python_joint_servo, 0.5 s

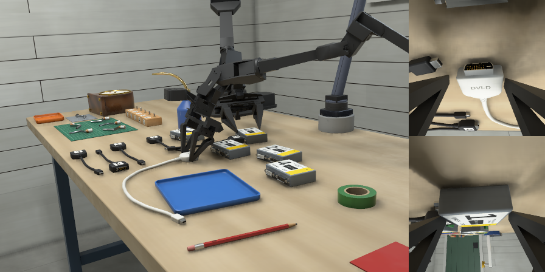R joints 56 10 140 -36 -25 22, 247 -96 33, 21 77 -60, -96 26 0, 66. L joints 56 55 46 -24 60 55, 479 -22 16, 48 -8 -87, 16 99 0, 58. Camera 908 851 291, -47 -85 -23, -87 49 -6
right.servo_j([0.984, 0.168, 2.442, -0.625, -0.444, 0.383])
right.gripper.move(0.066)
left.servo_j([0.976, 0.959, 0.803, -0.414, 1.053, 0.964])
left.gripper.move(0.058)

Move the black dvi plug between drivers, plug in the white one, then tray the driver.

right.servo_j([0.981, 0.106, 2.440, -0.702, -0.377, 0.480])
left.servo_j([0.944, 0.862, 0.872, -0.272, 1.080, 0.727])
left.gripper.move(0.066)
